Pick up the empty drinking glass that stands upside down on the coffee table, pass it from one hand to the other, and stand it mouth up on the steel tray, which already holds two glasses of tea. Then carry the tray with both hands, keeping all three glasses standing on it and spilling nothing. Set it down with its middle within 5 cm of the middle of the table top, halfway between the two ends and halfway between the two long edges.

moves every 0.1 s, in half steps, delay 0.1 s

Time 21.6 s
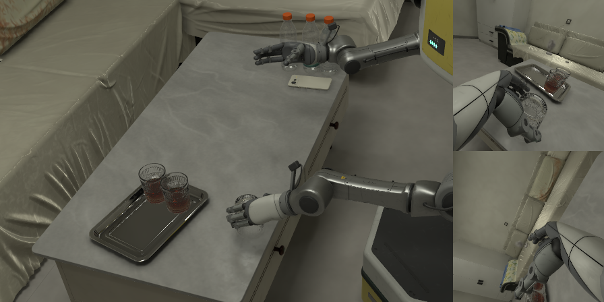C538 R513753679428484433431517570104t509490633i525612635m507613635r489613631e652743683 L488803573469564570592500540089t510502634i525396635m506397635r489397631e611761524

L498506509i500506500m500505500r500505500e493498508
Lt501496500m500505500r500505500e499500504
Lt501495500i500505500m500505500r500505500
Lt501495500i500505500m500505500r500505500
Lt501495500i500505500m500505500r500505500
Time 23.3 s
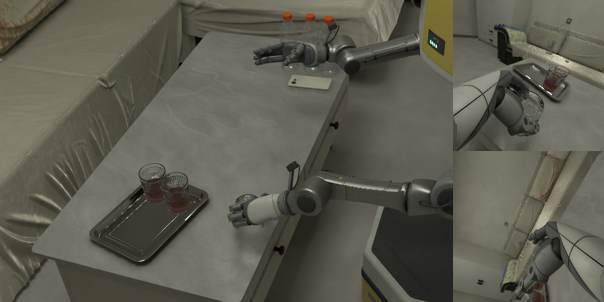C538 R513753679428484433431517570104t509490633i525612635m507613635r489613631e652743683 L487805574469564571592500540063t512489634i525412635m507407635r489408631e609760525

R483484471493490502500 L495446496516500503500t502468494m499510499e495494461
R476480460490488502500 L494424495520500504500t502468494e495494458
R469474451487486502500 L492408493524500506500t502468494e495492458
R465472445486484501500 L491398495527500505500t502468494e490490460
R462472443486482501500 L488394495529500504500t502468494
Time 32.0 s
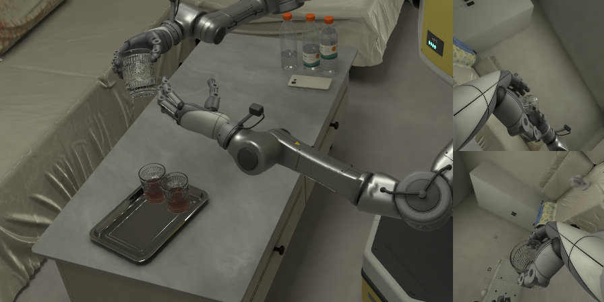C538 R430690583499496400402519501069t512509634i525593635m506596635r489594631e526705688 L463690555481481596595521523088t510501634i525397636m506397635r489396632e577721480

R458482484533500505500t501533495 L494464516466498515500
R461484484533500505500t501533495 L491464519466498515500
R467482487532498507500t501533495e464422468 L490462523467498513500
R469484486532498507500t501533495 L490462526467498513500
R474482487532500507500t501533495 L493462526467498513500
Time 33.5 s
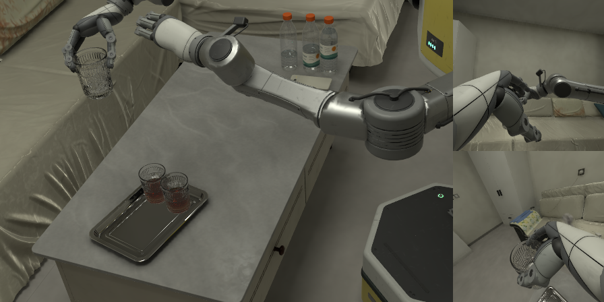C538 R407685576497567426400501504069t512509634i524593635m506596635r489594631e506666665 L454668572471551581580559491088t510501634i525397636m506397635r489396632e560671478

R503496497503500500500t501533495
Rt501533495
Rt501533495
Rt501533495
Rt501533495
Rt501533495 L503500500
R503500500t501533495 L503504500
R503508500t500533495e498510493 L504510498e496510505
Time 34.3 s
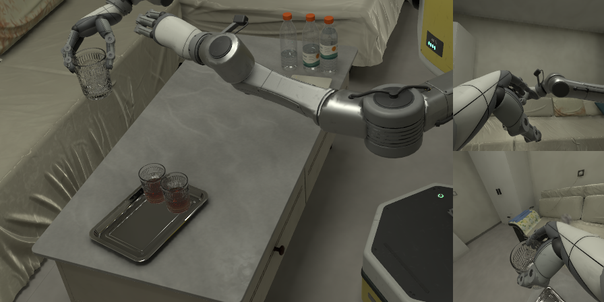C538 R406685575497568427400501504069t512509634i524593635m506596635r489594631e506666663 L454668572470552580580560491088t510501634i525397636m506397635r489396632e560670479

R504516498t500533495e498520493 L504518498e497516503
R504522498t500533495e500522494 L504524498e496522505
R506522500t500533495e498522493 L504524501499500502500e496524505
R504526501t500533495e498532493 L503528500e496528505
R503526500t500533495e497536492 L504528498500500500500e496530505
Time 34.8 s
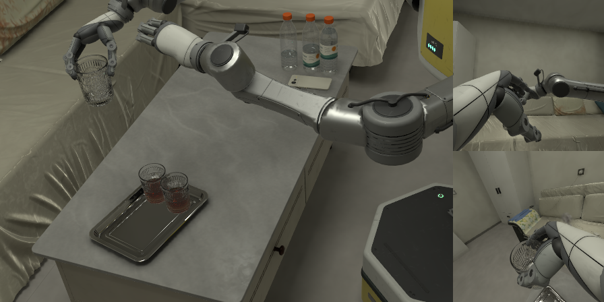C538 R406691575497568427400500504069t512509634i524593635m506596635r489594631e506670664 L454673572470552580579560491088t510501634i525397636m506397635r489396632e560675479

R504534498t500533495e498540490 L504534498e497536503
R504540498t500533495r500495500e497546492 L504542498e497544503
R504542498t500533495e497550492 L503544500e498548506
R503538500t500533495e497546492 L503540500e497542503
R503534500t500533495e497542492 L506536500e496538505
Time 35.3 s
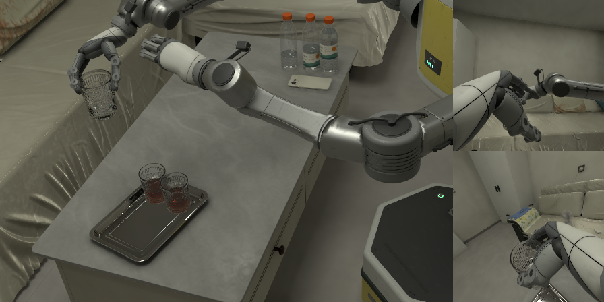C538 R406701575497568427400500504069t512509634i524593635m506596635r489594631e506680664 L454684572470552580580560491088t510501634i525397636m506397635r489396632e560686479

R506534500t500533495e498542493 L506536500e497538503
R506538500t500533495e498546493 L504542498e496542505
R503540500t500533495e497548492 L503542500e498544506
R503534500t500533495e497542492 L501536498e498538506
R504534498t500533495i499483499e497540492 L503534500e497538503
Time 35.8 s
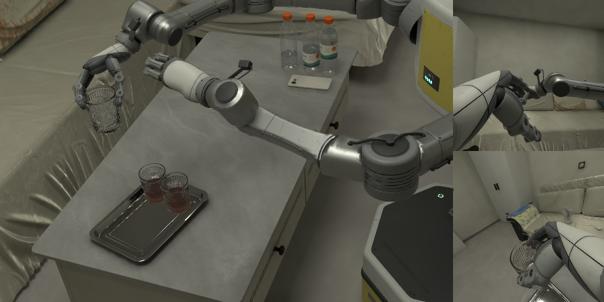C538 R406712575497568427400500504069t512509634i524593635m506596635r489594631e506692664 L454695572470552580580560491088t510501634i525397636m506397635r489396632e560697479

R504538498t500533495e498544493 L506540500e497542503
R503534500t500533495e497542492 L504538498e497538503
R503532500t500533495e498538493 L501534498e496536505
R504536501t500533495e498544493 L503538500e496540505
R504538498t500533495e498548493 L506540500e497542503
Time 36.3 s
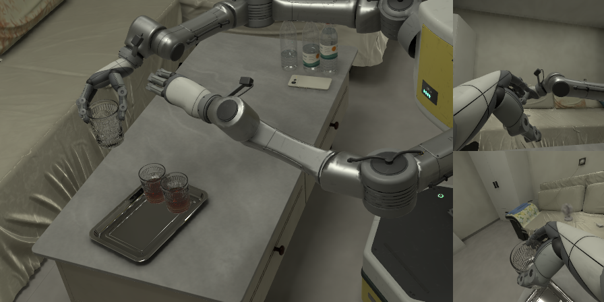C538 R406723575497568427400501504069t512509634i525593635m506596635r489594631e506702664 L454705572470552580580560491088t510501634i525397636m506397635r489396632e560707479

R503538500t499533495e497544492 L504540498e497540503
R504532498t499533495e498538493 L504534498e496536505
R503532500t499533495e498540493 L503536500e496538505
R503538500t499533495e498546493 L503540500e497544503
R503540500t499533495e498548493 L503540500e497544503
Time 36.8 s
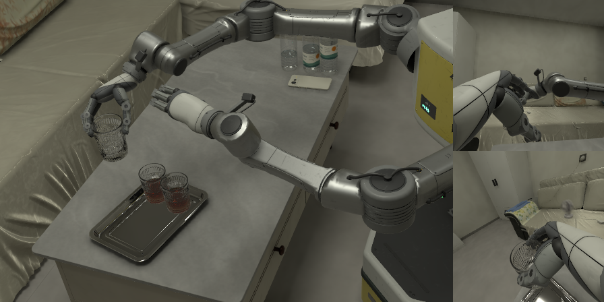C538 R406733575497568427400500504069t512509634i525593635m506596635r489594631e506712664 L454716572470552580580560491088t510501634i525397636m506397635r489396632e560718479

R504542498t499533495e498548493 L503544500e497546503
R504542498t499533495e498548493 L504544498e497546503
R503540500t499533495e498548493 L504542498e497546503
R503540500t499533495e498548493 L503542500e497544503
R503540500t499533495e498548493 L503542500e498546506
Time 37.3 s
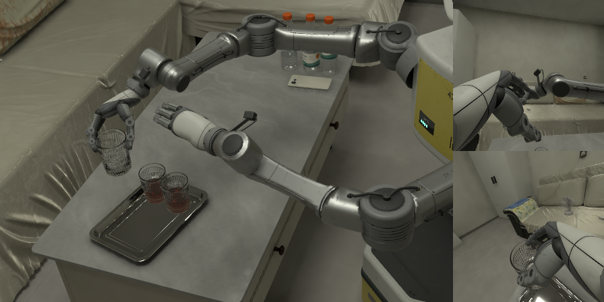C538 R406745575497568427400501504069t512509634i525593635m506596635r489594631e506725663 L454728572470552580580560491088t510501634i525397636m506397635r489396632e560730479

R503542500t499533495e498548493 L503544500e496546505
R503542500t499533495e498548493 L504544498e497546503
R503540500t499533495e498548493 L503542500e497546503
R503540500t499533495e498550493 L503544500e497548503
R503542500t499533495e498550493 L503546500e497548503
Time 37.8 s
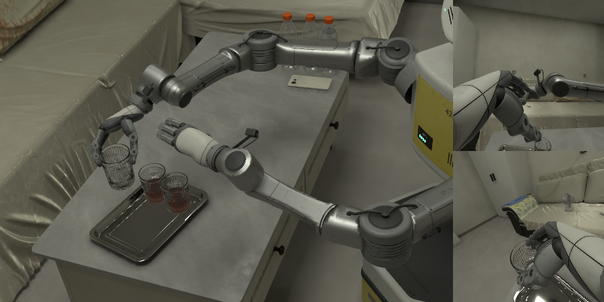C538 R406758575497568427400501504069t512509634i525593635m506596635r489594631e506737663 L454740572470552580580560491088t510501634i525397636m506397635r489396632e560742479

R503544500t499533495e498550496 L503546500e497548503
R503538500t499533495e498546496 L503540500e497542503
R504530498t499533495e498538493 L503532500e497536503
R504532498t499533495m501490500e498540493 L504534498e497538503
R503540500t499533495e498546496 L504542498e499546502
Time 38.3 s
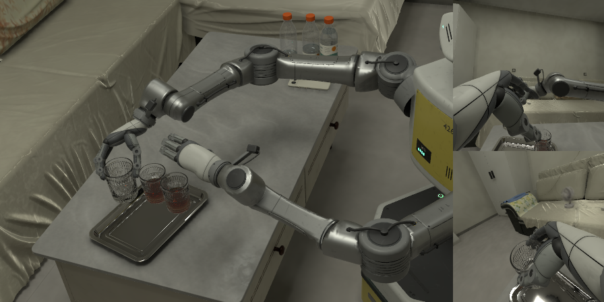C538 R406769575497568427400500504069t512509634i525593635m506596635r489594631e506748663 L454752572470552580580560491088t510501634i525397636m506397635r489396632e560753479

R502542501t499533494e498548496 L501544498e497546503
R503538500t498533494m500490499e497548495 L503540500e497544503
R503534500t498533495e498544493 L503536500e497540503
R503530500t498532495e498540493 L503530500e497536503
R503522500t498532495e498534493 L501524498e499528502
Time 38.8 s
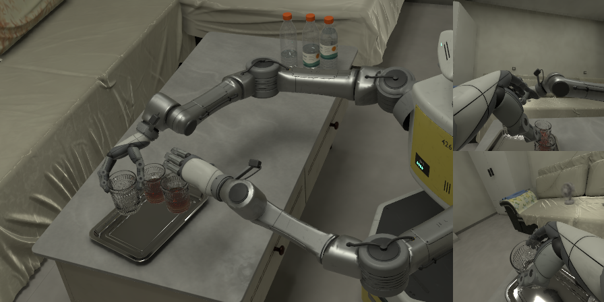C538 R407780575497568427400501504069t512509634i525593635m507596636r489594631e506760663 L454763572470552580580560491088t510501634i525397636m506397635r489396632e560764479

R503514500t498533494e497526492 L503516500
R503508500t498533494 L503510500
R503504500t498533494
Rt498533495
Rt498532495
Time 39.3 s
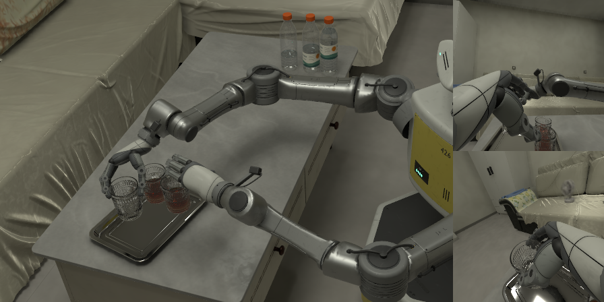C538 R407785575497568427400501504069t512509634i525593635m507596636r489594631e506765663 L454767572470552580580560491088t510501634i525397636m506397635r489396632e560769479

Rt498532495
Rt498533494
Rt498533494
R503504500t498533495e498510496 L503506500e497510503
R503518500t498532495e498526496 L503520500e497524503
R503536500t498532495e498540496 L501538498e497538503
R501546498t498533494e498548496 L501548498e497548503
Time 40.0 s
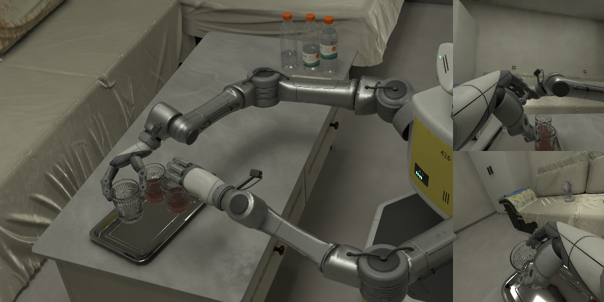C538 R407788575497568427400500504069t512509634i525593635m507596636r489594631e506767663 L454771572470552580580560491088t510501634i525397636m506397635r489396632e560771479

R501546498t498533494e498550496 L503550500e497552503
R503542500t498533495e498548496 L503546500e499550502
R502540501t498532495e498546496 L503540500e499546502
R502532501t498532495e498544496 L503534500e497540503
R503520500t498533494e498532493 L503520500e497524503
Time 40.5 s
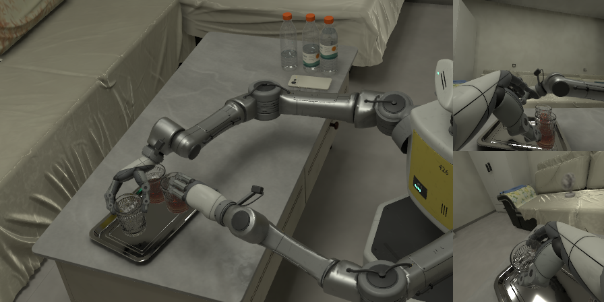C538 R407801575497568427400500504069t512509634i525593635m507596636r489594631e506779663 L454783572470552580580560491088t510501634i525397636m506397635r489396632e560784479

Rt498533494
R503494500t498533495
Rt498532495
Rt498532495
Rt498533494
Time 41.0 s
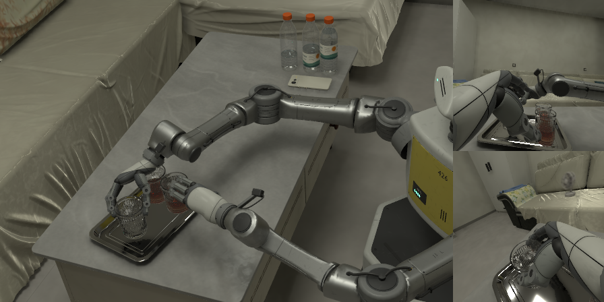C538 R407802575497568427400500504069t512509634i525593635m507596636r489594631e506782663 L454785572470552580580560491088t510501634i525397636m506397635r489396632e560787479

R503498500t498533494
R501500498t498533495
R501502498498500499500t498532495
R501502498t498532495
R503502500498500499500t498533494i499483499
R503502500t498533494
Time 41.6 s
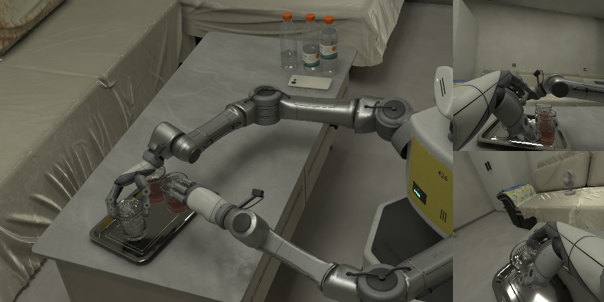C538 R406803575498568426400501504069t512509634i525593635m507596636r489594631e506783663 L454785572470552580580560491088t510501634i525397636m506397635r489396632e560787479

R503504500t498533495
R503506500t498532495
R503506500t498532495
R503496500t498533494
R501496498t498533494m499490499
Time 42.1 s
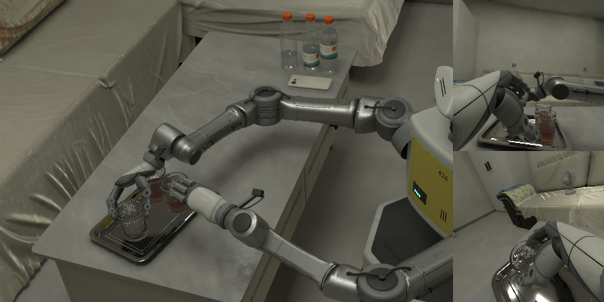C538 R407805575498567426400501504069t512509634i525593635m507596636r489594631e506784663 L454785572470552580579560491088t510501634i525397636m506397635r489396632e560787479

Rt498533495
Rt498533495
Rt498533495
Rt498533494
Rt498531495r500496500 Lr500499500
R501498498t499515499i499492500m500495500r500498500 L502498501499500502500t500497500i500503500m500504500r500503500
Rt500499500i500500501m500500501r500501500 L502502501495500503500t501494500i500507500m500507500r500507500
Ri500501500m500501500 L499508504486500507500t501491500i500510500m500510500r500510500
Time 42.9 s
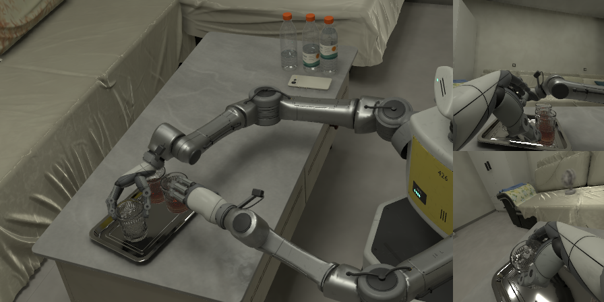C538 R407804575498567426400501504069t512509634i525593635m507596636r489594631e506784663 L454785572470552580579560491087t510501634i525398636m506398635r489396632e560787479

Ri500501500r500501500 L495514506478498510500t502490500i500511500m500510500r500510500
Rt500501500m500501500r500501500 L495516509471498512500t502489500i500510500m500511500r500510500
Rt500499500i500502500m500502500r500502500 L495518509470498513500t502490500i500510500m500511500r500511500
Rt499496500i500505500m500505500r500505500 L495518509470498513500t502490500i500511500m500511500r500511500
Rt499491500i500508500m500508500r500508500 L495522509470498513500t502491500i500511500m500511500r500511500
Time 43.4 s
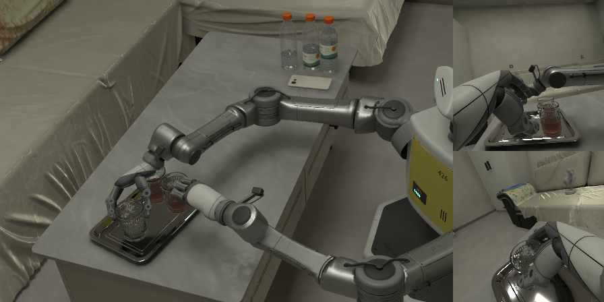C538 R407805575498567426400502504074t511506634i525595636m507598636r489596631e506784663 L452790573464564568574564479056t513486634i525414636m506414635r489412632e559782481

R503492505t499491500i500509500m500509500r500509500 L494520510467498513500t502491500i500511500m500511500r500511500
R504484514t499495500i500505500m500505500r500505500 L494520510468498512500t501491500m500511500r500511500
R502468531t500499500m500501499r500501500 L495518512470498513500t502491500i500506500m500505500r500506500
R502452549t500501500m500498499 L495518509472498513500t500501500i500502500m500501500r500504500
R505446555 L496516507475500510500t500493498i500508498m500503499
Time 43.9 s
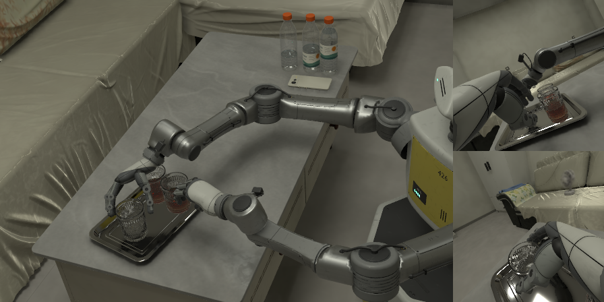C538 R407802578498567426400502504093t510497634i525605636m507607636r489605632e506782665 L450796575455576547567564462026t515472634i525428636m506430636r489429632e557775486

R505454549m500498500 L499510504483500507500t500499500i500502500m500502500
R503468530 L500504503490500505500t500497500
R502484513 Lt500501501
Lt500493499i500504499m500502499
Lt500500501i500500499m500499500
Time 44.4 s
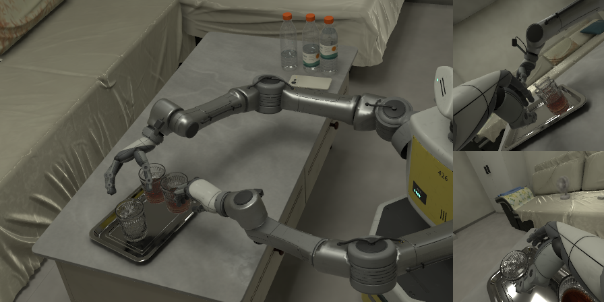C538 R407792588498567426400502504090t510498634i525605636m507604635r489604632e509778670 L449799576450579536563562453021t515469634i525432636m506432636r489431632e556773488

R501498498 Lt500499500i500499500m500499500
hold
hold
R501498498
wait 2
R503496500i500501500 L503498500
